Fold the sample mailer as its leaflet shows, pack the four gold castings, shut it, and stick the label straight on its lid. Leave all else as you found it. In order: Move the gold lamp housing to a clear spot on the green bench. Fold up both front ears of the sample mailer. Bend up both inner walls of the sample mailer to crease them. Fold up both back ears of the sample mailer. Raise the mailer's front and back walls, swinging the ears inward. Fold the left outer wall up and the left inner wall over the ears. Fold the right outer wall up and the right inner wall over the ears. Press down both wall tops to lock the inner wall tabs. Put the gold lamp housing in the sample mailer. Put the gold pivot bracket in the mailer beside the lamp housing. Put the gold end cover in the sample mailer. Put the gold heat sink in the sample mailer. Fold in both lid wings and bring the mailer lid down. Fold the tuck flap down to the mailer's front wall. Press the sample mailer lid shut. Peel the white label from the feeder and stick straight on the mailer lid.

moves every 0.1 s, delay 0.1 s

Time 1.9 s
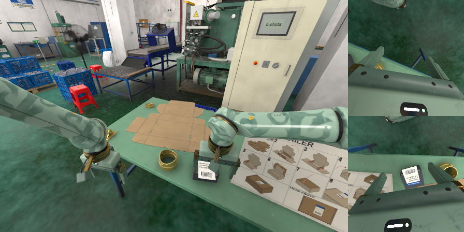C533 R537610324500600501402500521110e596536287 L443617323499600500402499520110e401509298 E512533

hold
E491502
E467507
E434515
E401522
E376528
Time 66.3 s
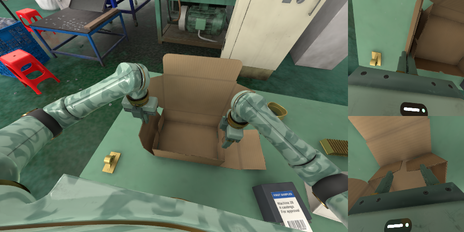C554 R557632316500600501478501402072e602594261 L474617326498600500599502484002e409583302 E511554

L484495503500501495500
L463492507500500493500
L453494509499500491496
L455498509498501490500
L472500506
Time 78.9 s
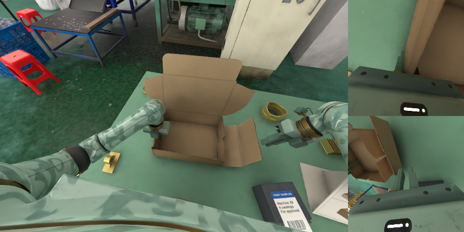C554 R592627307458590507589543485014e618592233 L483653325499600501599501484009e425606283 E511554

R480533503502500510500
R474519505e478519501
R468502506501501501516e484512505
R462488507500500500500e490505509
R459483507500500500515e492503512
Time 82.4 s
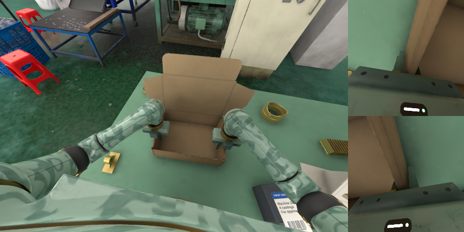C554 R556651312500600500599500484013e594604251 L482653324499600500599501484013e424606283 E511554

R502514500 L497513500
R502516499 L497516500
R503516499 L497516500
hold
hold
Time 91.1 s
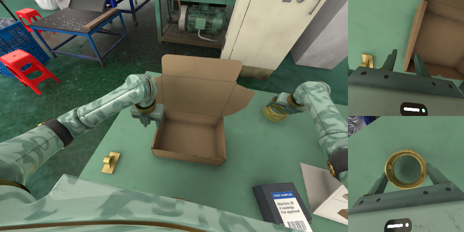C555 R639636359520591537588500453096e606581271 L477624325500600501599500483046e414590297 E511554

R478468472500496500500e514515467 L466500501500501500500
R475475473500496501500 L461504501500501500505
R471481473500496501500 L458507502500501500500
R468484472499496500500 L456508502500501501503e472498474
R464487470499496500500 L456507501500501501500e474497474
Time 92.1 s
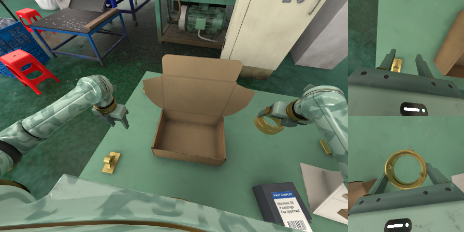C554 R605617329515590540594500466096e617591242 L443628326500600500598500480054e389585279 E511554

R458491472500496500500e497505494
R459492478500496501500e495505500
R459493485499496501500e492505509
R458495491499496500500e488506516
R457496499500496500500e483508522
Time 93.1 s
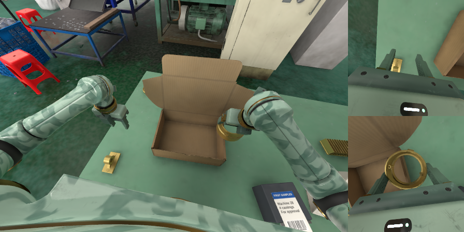C554 R558613322509591541598500479096e602598255 L443628326500600500598500480054e390585280 E511554

R450500518501496501500e462503527
R454500516501497501500e464501523
R471499510
hold
R500499499500499500500
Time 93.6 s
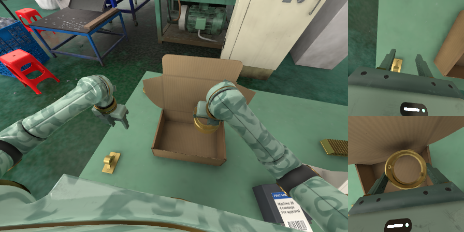C555 R538613330507591542599500484096e584599268 L443628326500600500598500480054e390585279 E511554

hold
R500500499500500500500
R500502499
R500515500
R500530500
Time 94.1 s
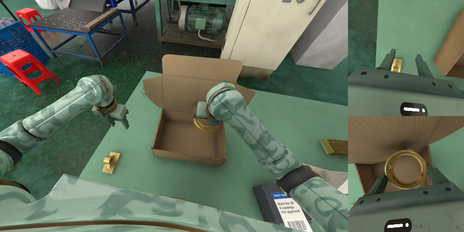C554 R538614330507591542599500484096e584599268 L443628326500600500598500480054e390585280 E511554

R500538499
R500539499
R501538499
R500536499
R500525499
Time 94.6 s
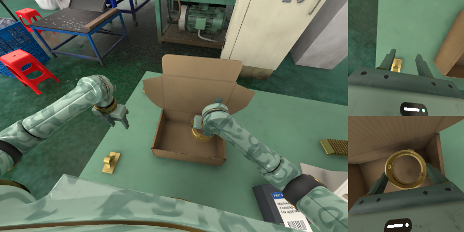C554 R538635330507591541599500484096e587602262 L443628326500600500598500480054e390585280 E511554

R500513499
R500506499
R500505499
R500503499
hold
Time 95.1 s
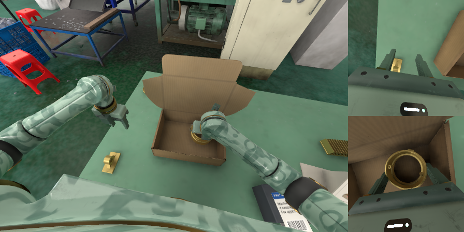C554 R538642330507591542599500484096e588603260 L443628326500600500598500480054e390585280 E511554

hold
hold
hold
R500499500500500500514
hold
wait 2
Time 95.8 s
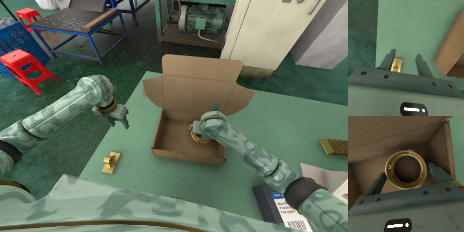C554 R538642330507591542599500484110e588603260 L443628326500600500598500480054e390585280 E511554

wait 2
R500486499
R500473500
R500467500
R501468500500502500460e493499506
R503473499498512503460
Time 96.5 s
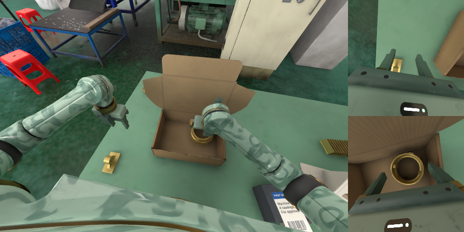C554 R538631330507591542599500484108e587602262 L443628326500600500598500480054e390585280 E511554

R506478496495522506463
R514483492494526506500
R523486488493527506500e496502499
R531488484493527507500e524489504
R537488482494527506500e553471509
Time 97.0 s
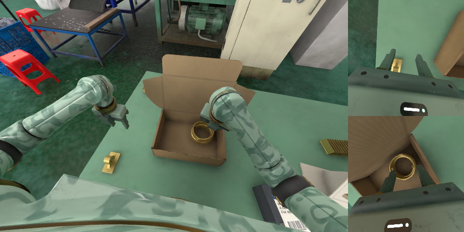C554 R545621325511595530584508446056e581603262 L443628326500600500598500480054e390585280 E511554

R540489479493527506500e565458508
R542489478493528507500e565452502
R542489477493528507500e556456493
R542488478492528507500e544465484
R541488478492528507500e537472478
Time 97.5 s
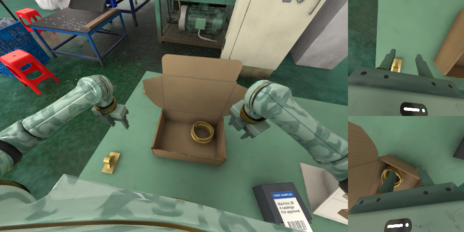C555 R566614314510598515546508412056e611584263 L443628326500600500598500480054e390585280 E511554

R541488478493527507500e533475474
R541488478493527507500e531476470
R538488480494526507500e526478469
R523493487496517504500
R508497495
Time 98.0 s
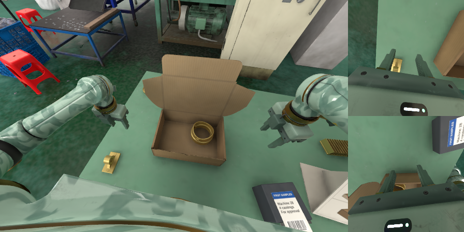C554 R586608304501600501499501400056e628571249 L443628326500600500598500480054e389585280 E511554

R501499500499501500500
hold
hold
hold
hold
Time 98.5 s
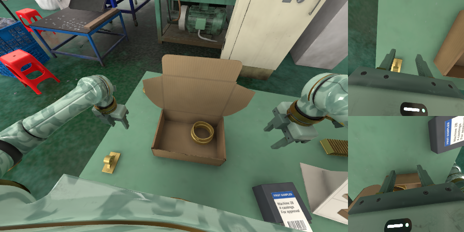C554 R587608303500600500497500400056e629570247 L443628326500600500598500480054e390585280 E511554

R500500500
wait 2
B499500500
B491501501
B477503503
B463504504
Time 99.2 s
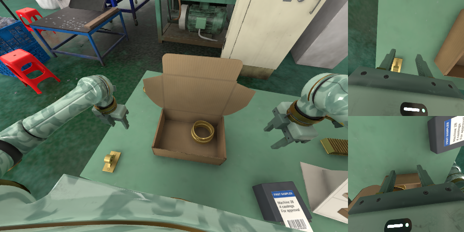C555 R587608303500600500497500400056e629570247 L443628326500600499598500480054e390585280 E511554

L499498496 B453505505
B449506505
B453506505
B463504504
B477502503
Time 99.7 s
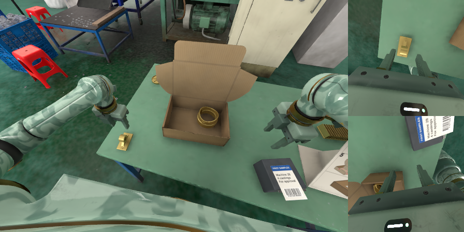C554 R587608304500600500497500400056e630570250 L443628327500600500598500480054e391585283 E511554

L501500502500501500500
hold
L500501502
hold
hold
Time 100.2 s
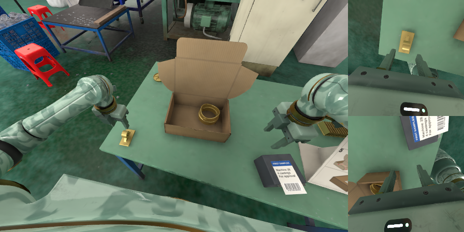C555 R587608303500600500497500400056e629570247 L443628326500600500598500480054e390585279 E511554

hold
hold
L500510501
L500519502
L500523502500499500500
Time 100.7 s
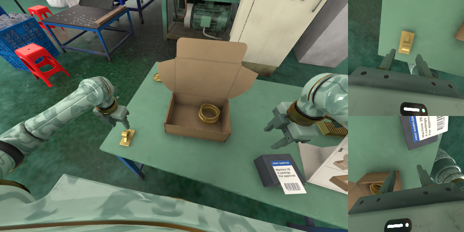C554 R587608303500600500497500400056e629570247 L443631327500600500598500480054e390586279 E511554

L501523502
L500523502
L500522501
L500521500e509513491
L500521499
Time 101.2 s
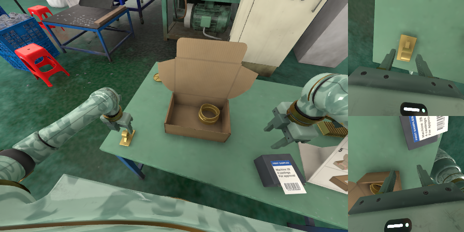C554 R587608303500600500497500400056e629570247 L443644328500600500598500480054e394593275 E511554

L500516499
L500511500
hold
hold
hold
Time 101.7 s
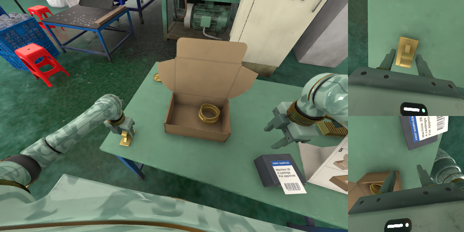C554 R587608303500600500497500400056e629570247 L444650328500600500598500480054e397597272 E511554

L499500500500499500460
L499500500500499500460
L500500499500500500460
L500499499500500500475
L500500500500500500500
hold
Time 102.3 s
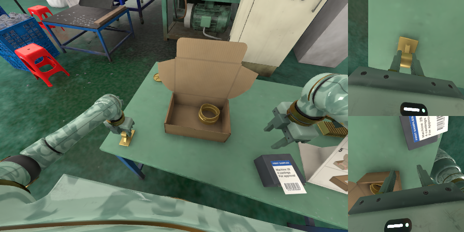C554 R587608303500600500497500400056e629570247 L443650328500600500598500481024e397597272 E511554

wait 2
L500480499
L500460499
L500452500
L500454499499499500500e489478518
L501462499499488500500
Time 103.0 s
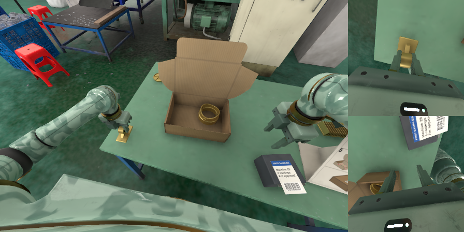C554 R587608303500600500497500400056e629570247 L443637328500600501598500481024e393591277 E511554

L502472499500476500500
L504482498500471499500
L506488497499470499500
L511490496499471499500
L516490494500471500500e505495512
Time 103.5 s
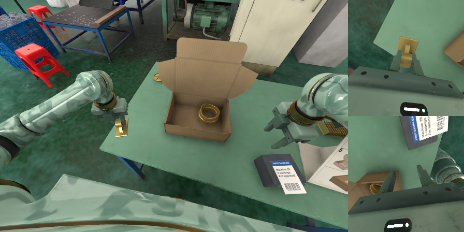C554 R587608303500600500497500400056e629570247 L445624327500600500598500521024e389581283 E511554

L520490492500470500500e508497513
L523491491499470499500
L525491491499470499500
L527492490499470499500
L528492489500470499500
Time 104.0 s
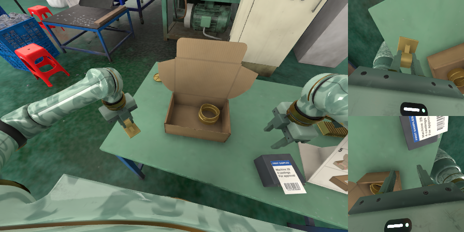C554 R587608303500600500497500400056e629570247 L456619323500600500572500570024e393579291 E511554

L529492488500470499500
L529492488499470499500e520496520
L528492489499470499500e521496519
L528492490499470500500e522493520
L528492490499471500500
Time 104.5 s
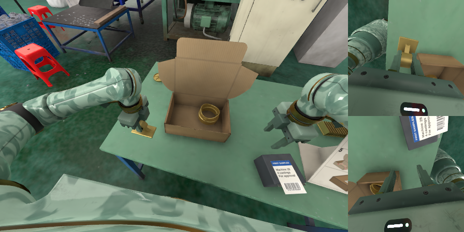C555 R587608303500600500497500400056e629570247 L471615317500600500523500597024e402576302 E511554

L528492489499471499500
L526492489500472499500
L516494493500482499500
hold
hold
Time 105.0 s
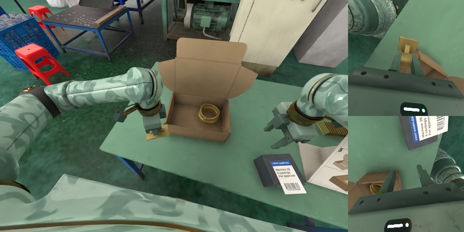C554 R587608303500600500497500400056e629570247 L484612313500600500476500597024e413570311 E511554

L499500500500500500500
B500500499
B502503492
B508508478
B514513462
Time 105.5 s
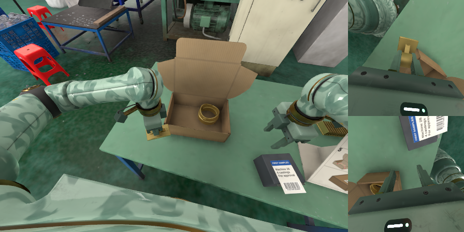C554 R587608303500600500497500400056e629570247 L484612313500600500475500597024e413571311 E511554

B518517449
B522521439
B525523432
L500499500 B526523429
B526523431
